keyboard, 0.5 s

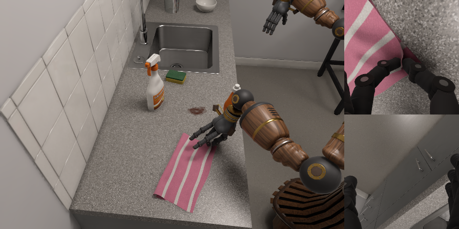R 573 712 1353, 0 100 0, -78 0 -63, 126, tips 0 -75 145, 23 74 147, 0 74 147, -23 74 147. L 160 850 654, -38 92 -12, 87 40 28, 0, tips 0 9 146, 23 -85 142, 0 -7 148, -23 -88 140. Camera 878, 0 72 69, 100 0 0

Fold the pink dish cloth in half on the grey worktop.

L> d9 r1 w1 k3 j8 index 0 3 1 ring 0 3 1
